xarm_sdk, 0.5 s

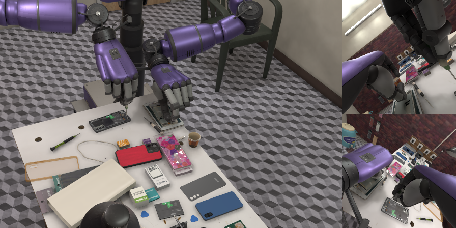R 624 -310 119, -1 7 -100, 100 5 -1, 0, tips 28 74 217, 42 90 220, 10 87 218, -18 75 98, -39 73 89. L 764 -168 59, 62 -6 -78, -78 7 -62, 12, tips 29 -54 196, 30 -110 198, 11 -76 130, -17 -70 116, -37 -69 104. Camera 1810 -852 1126, -65 42 -64, 48 87 8
right.set_servo_cartesian([624.1, -310.0, 118.8, -179.4, -3.8, 93.0])
right.set_gripper_position(0)
right.move_thumb(27.7, 73.6, 216.6)
right.move_index(41.8, 89.6, 219.8)
right.move_middle(10.4, 87.3, 217.7)
right.move_ring(-17.5, 75.4, 97.5)
right.move_little(-38.7, 72.9, 89.2)
left.set_servo_cartesian([764.2, -168.3, 59.2, -141.7, 0.1, -95.4])
left.set_gripper_position(62)
left.move_thumb(29.1, -54.4, 195.8)
left.move_index(30.2, -109.6, 197.9)
left.move_middle(11.0, -76.1, 130.0)
left.move_ring(-17.2, -70.5, 115.7)
left.move_little(-37.1, -68.5, 104.0)

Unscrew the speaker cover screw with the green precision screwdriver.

right.set_servo_cartesian([625.2, -308.9, 118.5, -178.3, -2.4, 65.8])
right.move_thumb(27.5, 81.8, 213.9)
right.move_index(39.8, 83.6, 217.6)
right.move_middle(10.5, 84.5, 216.4)
right.move_ring(-18.2, 75.3, 97.5)
right.move_little(-37.8, 72.8, 89.4)
left.set_servo_cartesian([764.3, -168.2, 58.9, -141.7, 0.1, -95.4])
left.set_gripper_position(61)
left.move_thumb(29.3, -54.0, 195.8)
left.move_index(30.1, -109.2, 197.8)
left.move_middle(11.0, -76.3, 130.3)
left.move_ring(-17.3, -70.6, 115.8)
left.move_little(-37.3, -68.3, 103.2)
